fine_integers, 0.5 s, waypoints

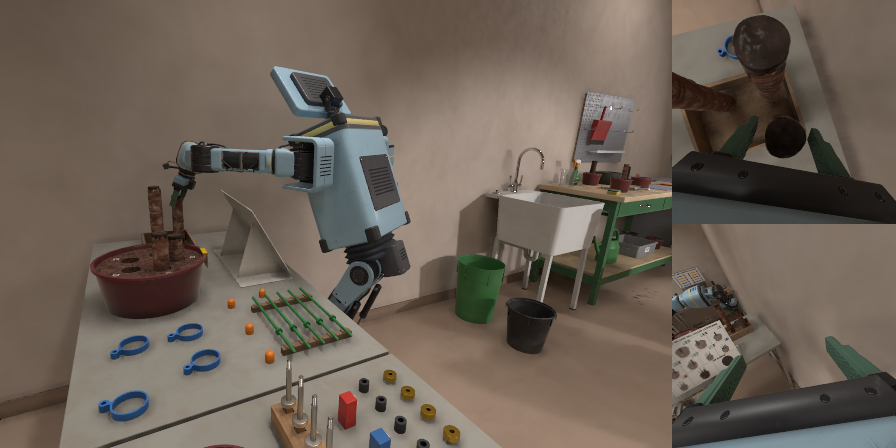R 293 -449 1214, 77 54 -35, 58 -82 0, 110. L 682 290 961, 32 19 -93, 50 -87 0, 69. Base. Camera -694 1283 1301, 49 -84 -25, -86 -51 4
29303,-44854,121355,-22201,-7033,-15470,11000,68168,28961,96134,-28863,-7744,-5613,6947,0,0,0

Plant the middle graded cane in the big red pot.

29255,-44836,121339,-22199,-7027,-15463,11000,68126,28996,96117,-28901,-7717,-5548,3550,10,4,-1
